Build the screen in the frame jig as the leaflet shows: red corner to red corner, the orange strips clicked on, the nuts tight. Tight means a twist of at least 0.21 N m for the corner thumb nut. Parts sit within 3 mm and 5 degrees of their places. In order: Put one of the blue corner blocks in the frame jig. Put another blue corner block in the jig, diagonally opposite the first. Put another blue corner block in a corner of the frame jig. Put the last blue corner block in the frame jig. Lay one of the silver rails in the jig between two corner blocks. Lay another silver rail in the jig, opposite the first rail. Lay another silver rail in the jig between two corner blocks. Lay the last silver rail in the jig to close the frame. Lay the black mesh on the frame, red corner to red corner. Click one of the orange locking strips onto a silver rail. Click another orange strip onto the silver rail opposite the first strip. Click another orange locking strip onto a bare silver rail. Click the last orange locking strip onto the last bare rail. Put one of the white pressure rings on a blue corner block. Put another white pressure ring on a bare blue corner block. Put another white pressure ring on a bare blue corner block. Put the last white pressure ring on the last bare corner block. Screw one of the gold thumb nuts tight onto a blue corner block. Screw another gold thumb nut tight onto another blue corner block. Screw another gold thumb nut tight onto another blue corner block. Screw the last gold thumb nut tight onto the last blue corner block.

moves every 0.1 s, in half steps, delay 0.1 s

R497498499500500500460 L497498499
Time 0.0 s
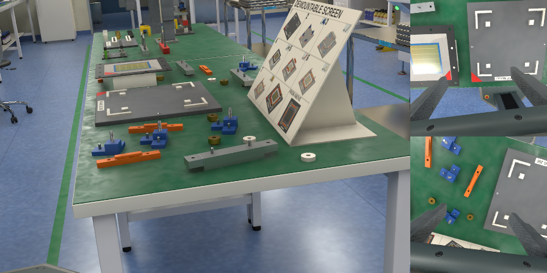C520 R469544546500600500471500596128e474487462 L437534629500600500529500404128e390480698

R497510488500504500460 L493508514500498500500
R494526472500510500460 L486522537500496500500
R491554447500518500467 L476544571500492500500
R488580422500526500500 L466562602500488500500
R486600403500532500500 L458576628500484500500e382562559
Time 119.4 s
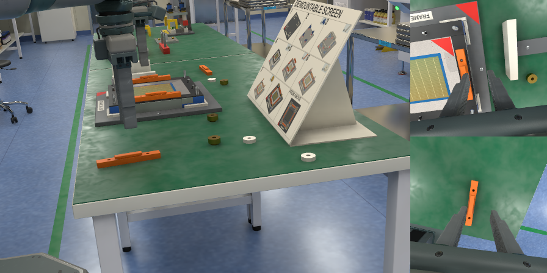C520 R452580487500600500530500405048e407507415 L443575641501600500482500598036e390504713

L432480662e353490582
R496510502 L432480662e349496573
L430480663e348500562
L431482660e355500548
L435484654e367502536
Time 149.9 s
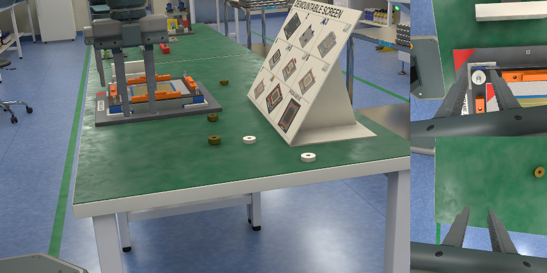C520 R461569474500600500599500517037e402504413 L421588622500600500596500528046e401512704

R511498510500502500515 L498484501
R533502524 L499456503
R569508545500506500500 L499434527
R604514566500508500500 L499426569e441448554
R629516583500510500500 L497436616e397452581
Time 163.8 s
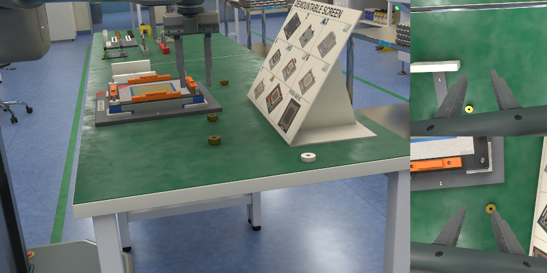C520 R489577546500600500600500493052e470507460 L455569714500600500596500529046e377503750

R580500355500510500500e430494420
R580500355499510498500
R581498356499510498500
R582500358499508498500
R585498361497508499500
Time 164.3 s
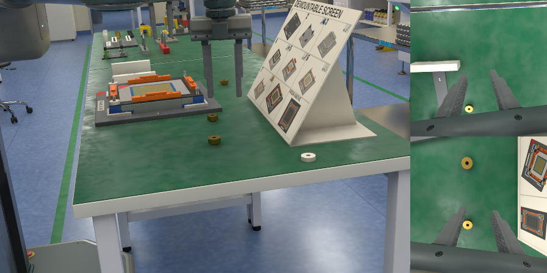C520 R506577517499600501599501486052e457506446 L455569714500600500596500528046e377503750

R593498364497508499500
R600498369497510499500
R607498375499510498500e511496508
R609500383498508496500
R604510392498508496500
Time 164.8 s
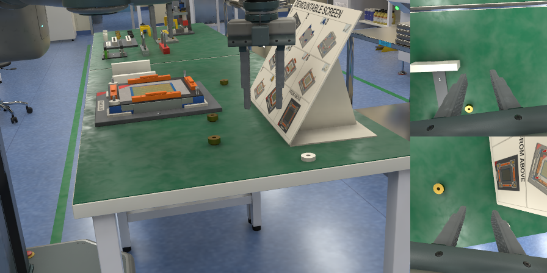C520 R525577491499600501598502480052e455506444 L455569714500600500596500528046e377503750

R591524407
R563540436
R535546466
R514536487
hold
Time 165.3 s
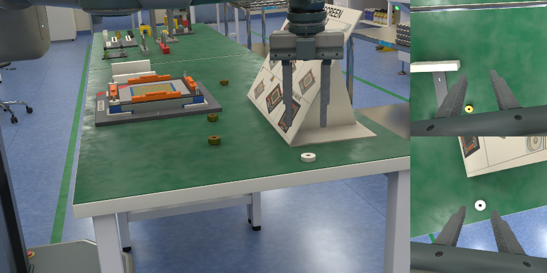C520 R539582476499600501597501477052e459508448 L455569714500600500596500528046e377503750

R500506500
hold
hold
R500500500500502500500
hold
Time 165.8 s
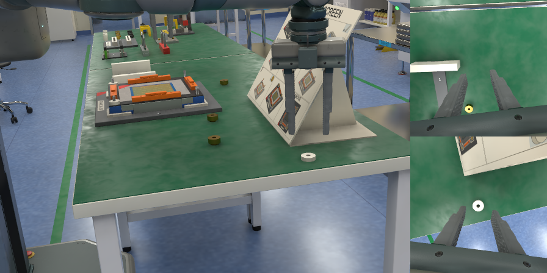C520 R540585476500600500597500477052e459509449 L455569714500600500596500528046e377503750

R498498501
hold
R498506501
R497522499
R497540499
R496552500
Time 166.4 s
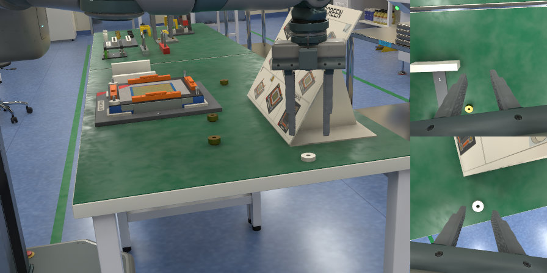C520 R540587476500600500597500477052e460511449 L455569714500600500596500528046e377503750

R496554502
R496550502
R497538499
R497522499
hold
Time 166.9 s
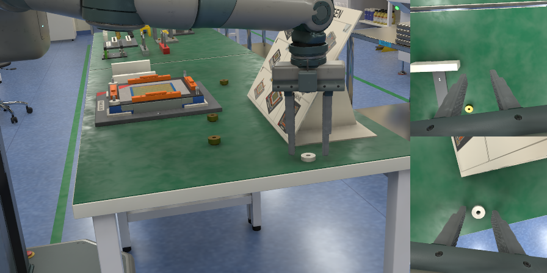C520 R540597476500600500597500477052e460514450 L455569714500600500596500528046e377503750

R498502501
hold
R498498501499500498460
R498498501500500500460
R498498501500500500463
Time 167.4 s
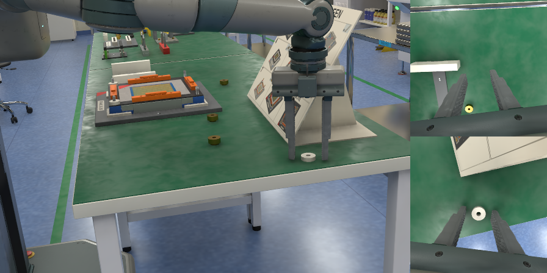C520 R540598476500600500597500477027e460515450 L455569714500600500596500528046e377503750

hold
hold
hold
R499472498
R498442501
R491402509
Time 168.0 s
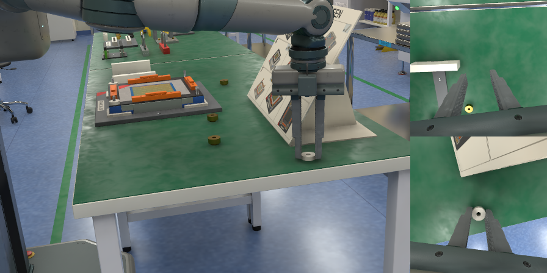C520 R540595476500600500597500477026e460513449 L455569714500600500596500528046e377503750

R475380523e489448485
R448392553
R421422585
R400458608
R394480622
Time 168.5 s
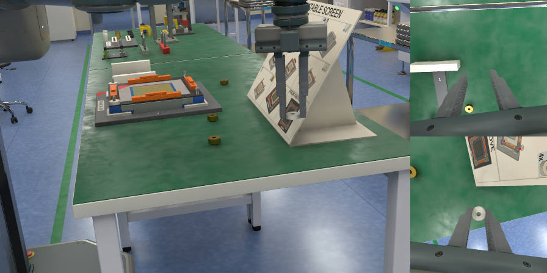C520 R532577485501600500597499477026e456506446 L455569714500600500596500528046e377503750

R398494631
R405498641
R414500648e538500533
R419500653
R424500654
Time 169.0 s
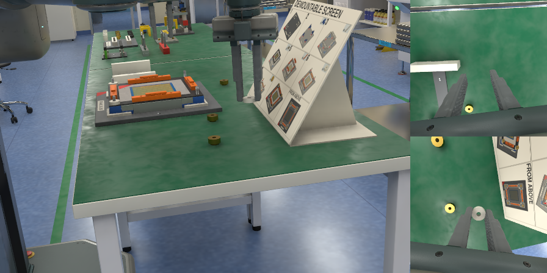C520 R512576515501600499597499477026e459506448 L455569714500600500596500528046e377503750

R425500656
R427500655
R427500655e576504597
R426500654e577502608
R428500653e575502619
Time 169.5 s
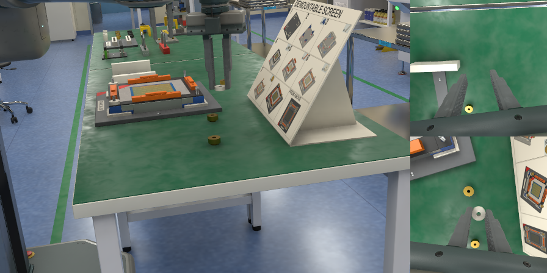C520 R498576546500600499597500477026e473506465 L455569714500600500596500528046e377502750

R428500648e571504624 Le506508499
R433500639e564504627
R446508611
R461514578
R477514541
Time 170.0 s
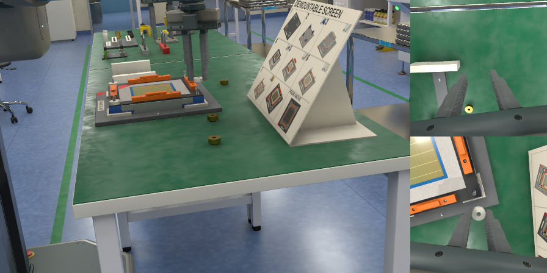C520 R486577572500600499597500477026e485507487 L455569714500600500596500528046e377503750

hold
hold
hold
hold
R502500508
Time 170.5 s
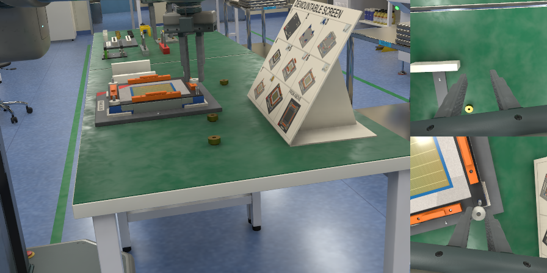C520 R485579574500600500597500477026e486508489 L455569714500600500596500528046e377503750

R502502514
R504504518
R504506518
R503510512
R500512504
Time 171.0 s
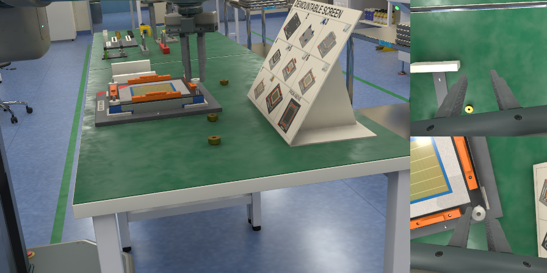C520 R486580578500600500597500477026e487509493 L455569714500600500596500528046e377503750

R500512500
R499514498
R499520498
R497524499
R496526497
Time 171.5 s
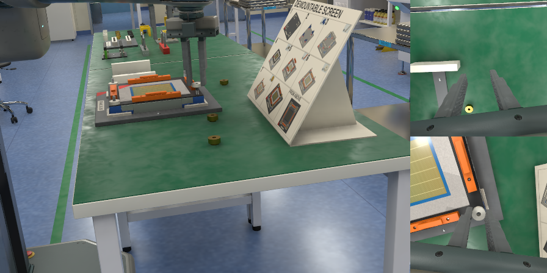C520 R486583578500600500597500477026e487512493 L455569714500600500596500528046e377503750

R499526498
R499520498
R499516498
hold
hold
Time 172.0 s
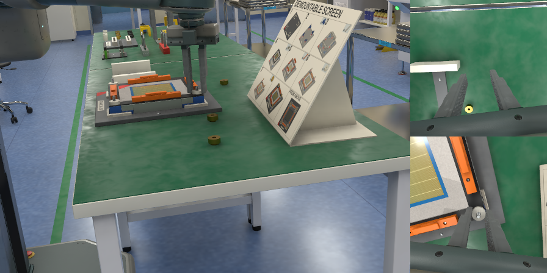C520 R486588578500600500597500477026e487514493 L455569714500600500596500528046e377503750

hold
R499500498500500500520
hold
hold
hold
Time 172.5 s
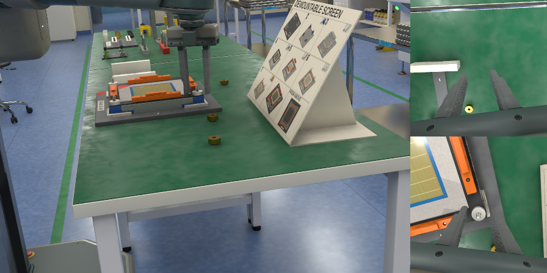C520 R486588578500600500597500477046e487514493 L455569714500600500596500528046e377503750

R496494497 L502498495500500500505
R498472496 L521498484
R499446489 L545502468
R503430454 L580504445e600494478
R507432411 L609508427
R512446369e448460374 L629508411
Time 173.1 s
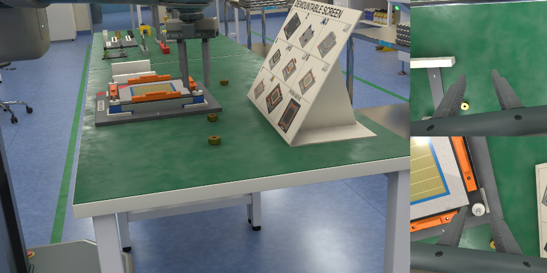C520 R486582576500600500597500477046e486511491 L461570710500600500596501529051e385503749

R513464344 L639508405
R515476332 L640508404
R514482330 L640510404
R516482330 L641510406
R515482328e389492371 L641512406
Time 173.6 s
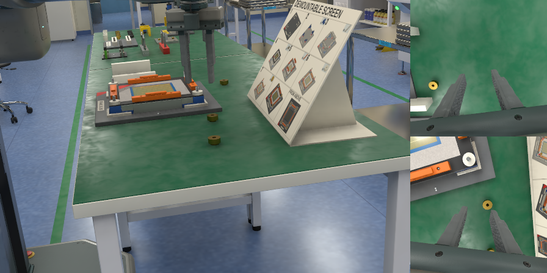C520 R489574544500600501597500477046e468505458 L491572691499600500596501528051e421503734

R514482326e383490382 L643510405
R515482328e383490396 L643510405
R515484332e387494409 L641510406
R514486341 L640514408
R511488367 L632522414
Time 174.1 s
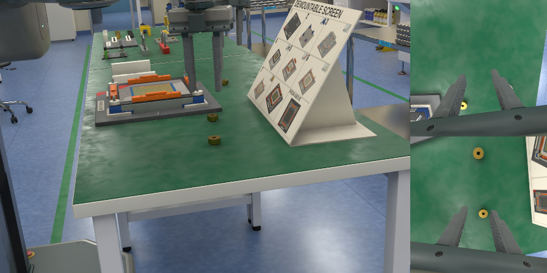C520 R493570510500600501597500477046e444504436 L519575672498600500596502529051e447505710

R506490400 L617534424
R502492442 L581546447
R500494471 L545554473
L516542492
hold
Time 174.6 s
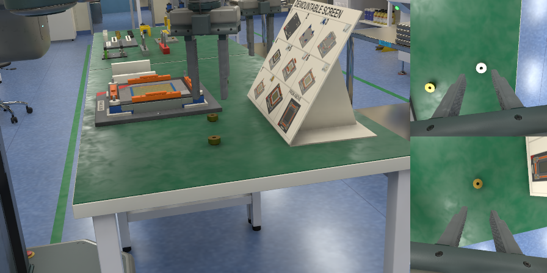C520 R494569493500600501597500477046e436504431 L538583659499600500596501529051e459510691

hold
hold
L498500501
hold
hold
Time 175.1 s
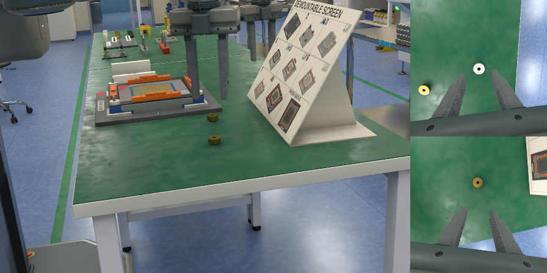C520 R494569493500600500597500477046e436504431 L539585659500600500596500528051e459510691

hold
R498496505 L496498506
hold
hold
R497498504
hold
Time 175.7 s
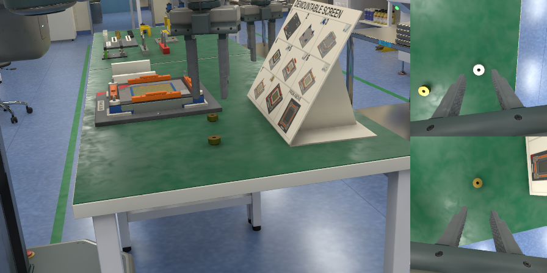C520 R494569494500600500597500477046e436504431 L539585660500600500596500528051e459510691

hold
L498516501
L498534501
L498552501
L498558501
L498556501
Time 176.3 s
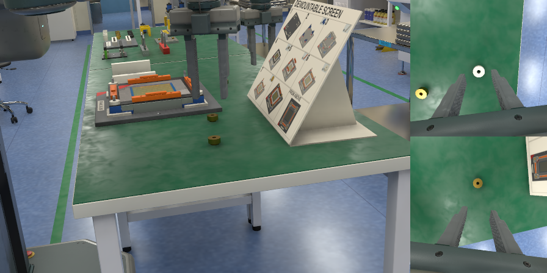C520 R494569494500600500597500477046e436504431 L539590660500600500596500528051e459514690

L496548502
L498532501
hold
hold
hold
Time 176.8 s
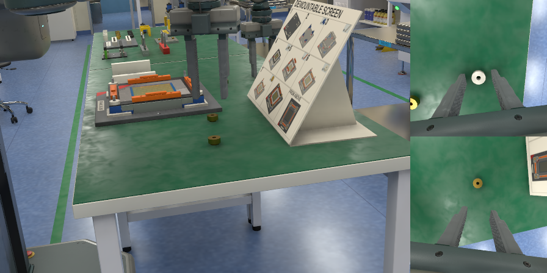C520 R494569494500600500597500477046e436504431 L539598660500600500596500528051e459518689

L496498502499500498460
L496498502500500500460
L496498502500500500460
L498498501
hold
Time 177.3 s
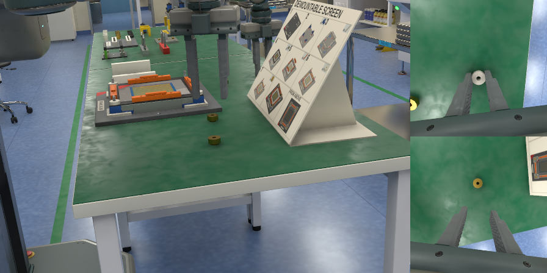C520 R494569494500600500597500477046e436504431 L539598660500600500596500528025e459518689

hold
hold
L496474502
L496446502
L488406499
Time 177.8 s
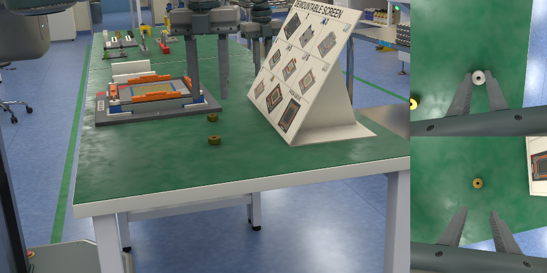C520 R494569494500600500597500477046e436504431 L539595660500600500596500528025e459516690

L474382492
L439390478
L400416465
L368452453
L355476449e454482572
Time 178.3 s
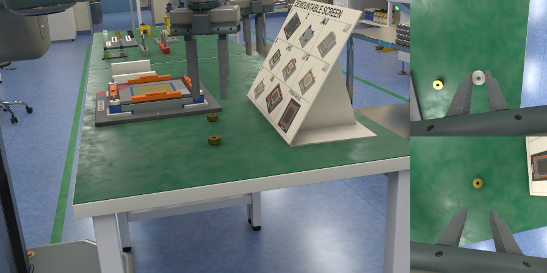C520 R494569494500600500597500477046e436504431 L526577655501600501596499528025e454506701

L347492446
L343498443
L341500444
L343500443
L347502446
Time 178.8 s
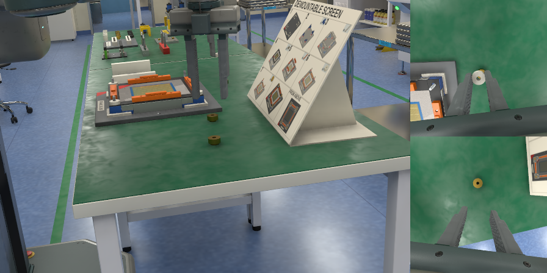C520 R494569494500600500597500477046e436504431 L496576644501600501596499528025e445505712

L357504448
L387512460
L421520473
L457520487
L480514494
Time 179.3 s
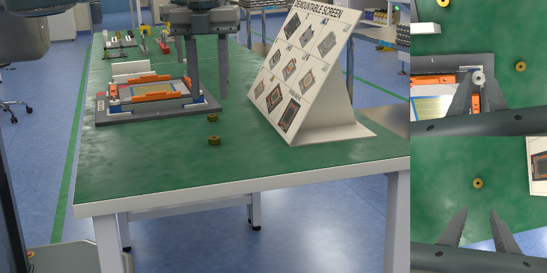C520 R494569494500600500597500477046e436504432 L476578636500600500596500528025e443507715

hold
hold
hold
hold
L498500492
L499502483
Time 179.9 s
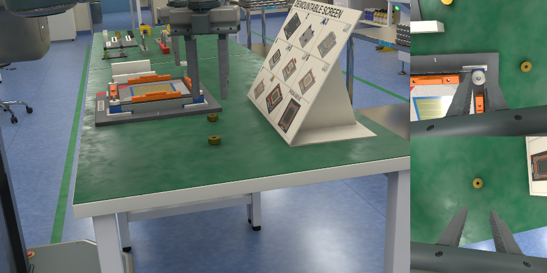C520 R494569494500600500597500477046e436504432 L475579636500600500596500528025e444507715

L499504478
L500506480
L500510487
L499512494
L497512499
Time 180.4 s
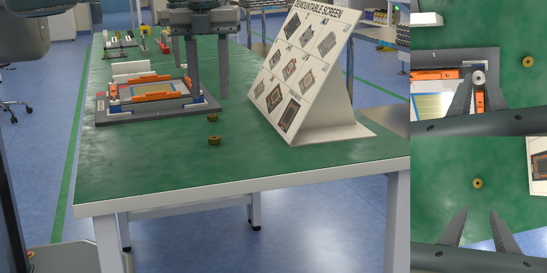C520 R494569494500600500597500477046e436504432 L475581632500600500596500528025e446509712

L498514501
L498518501e500506500
L498524501
L498526501
L496526502
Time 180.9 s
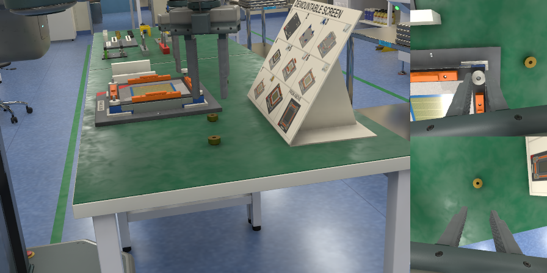C520 R494569494500600500597500477046e436504432 L475585632500600500596500528025e446510711

L498520501
L498514501
L498508501
hold
hold
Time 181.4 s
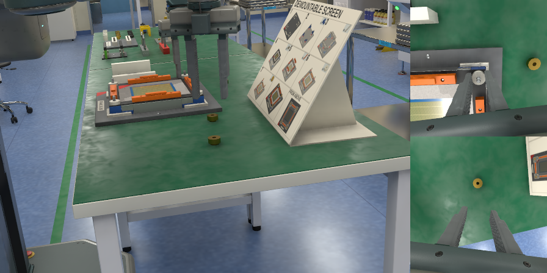C520 R494569494500600500597500477046e436504432 L475588632500600500596500528025e446512711

hold
hold
L498500501500500500520
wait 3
L496486502
L496462502
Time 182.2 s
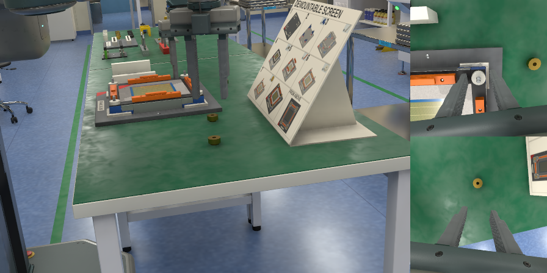C520 R494569494500600500597500477046e436504432 L475588632500600500596500528045e446512711

L517440508500486500507
L550430517500462500500
L589440529500432500500
L620462539500408500500
L630488543500400500500e519492475
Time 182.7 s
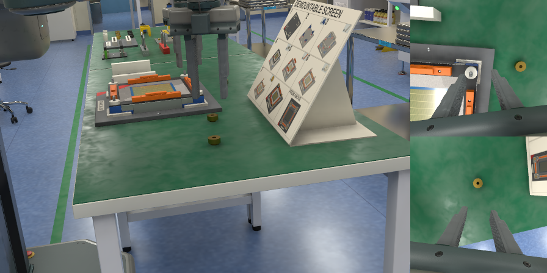C520 R494569494500600500597500477046e436504432 L482579634500600500590500544052e446507711

L625514541500404500500
L599532533501424497500
L561546522501452497500
L527544512
L507532506
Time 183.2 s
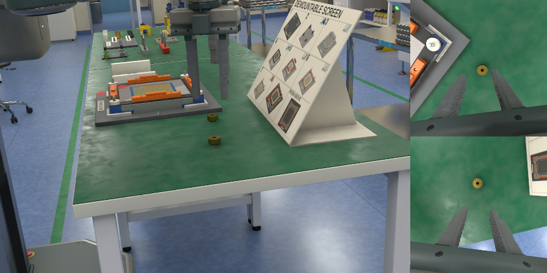C520 R494569494500600500597500477046e436504432 L504581641499600500551501586052e450508706

hold
hold
hold
hold
L498514501
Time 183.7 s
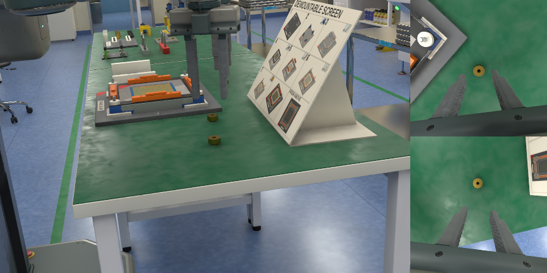C520 R494569494500600500597500477046e436504431 L505585641500600500548500588052e450510706

L499532503
L499550503
L499556503
L498554501
L496548502
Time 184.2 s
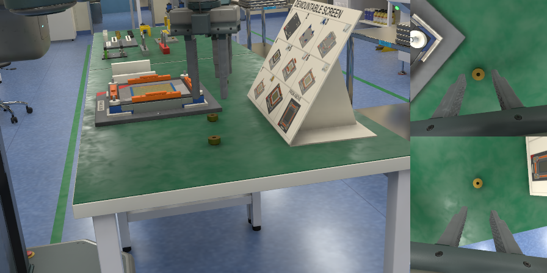C520 R494569494500600500597500477046e436504431 L506594641499600500548500588052e450515705

L498530501
L498516501
hold
hold
L498498501499500498460
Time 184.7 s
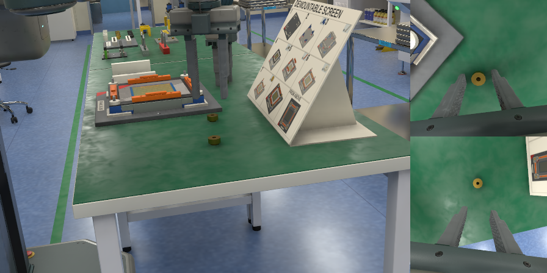C520 R494569494500600500597500477046e436504431 L506598641500600500548500588052e450518705

L498498501500500500460
L496498502500500500460
L496498502500500500474
hold
hold
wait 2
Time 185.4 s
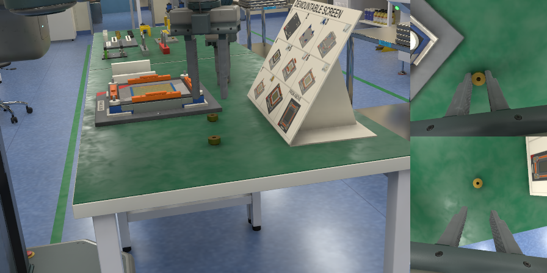C520 R494569494500600500597500477046e436504431 L505598641500600500548500588026e450518705

hold
hold
L500498500
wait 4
L496472502
L496442502500498500500
L493400499500492500500
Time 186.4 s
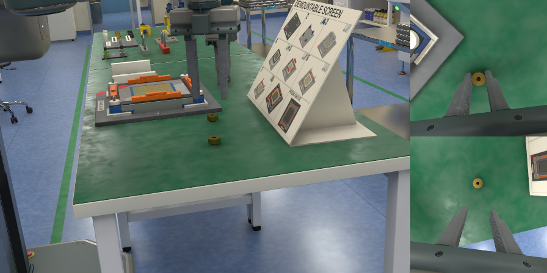C520 R494569494500600500597500477046e436504431 L506595641500600500547500588026e450516705

L485378496500480500500
L470390488500448500500e499440507
L451420481500416500500e497454508
Re504500503 L438458476500392500500
L433480474500380500500
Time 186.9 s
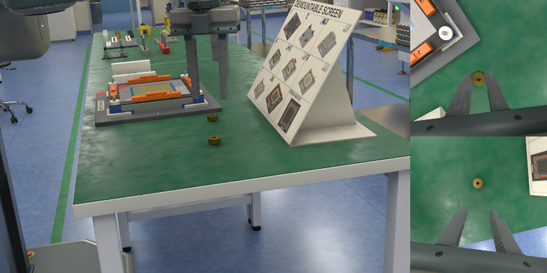C520 R494569494500600500597500477046e436504431 L501577639501600500519500598026e450507707

L430492473499376503500
L429496471499376503500
L429500471498376501500
L431498470500376500500
L434498471500380500500
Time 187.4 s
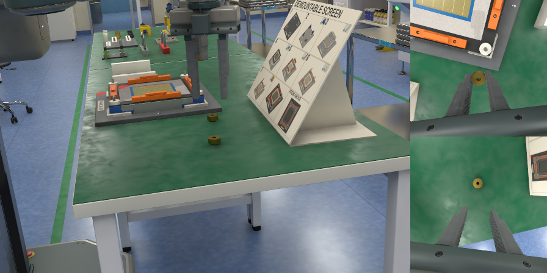C520 R494569494500600500597500477046e436504432 L486576632501600500432500573026e448506709

L437498474498388501500
L449506480498410501500
L463518486498436501500
L480520494501462502500
hold
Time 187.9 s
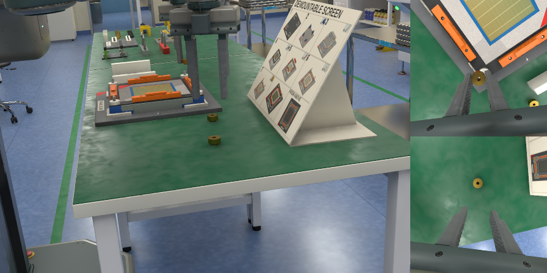C520 R494569494500600500597500477046e436504432 L477578628501600500403501524026e448508709

L496504500
hold
hold
hold
L495500509e492496512
L493502519e487496519
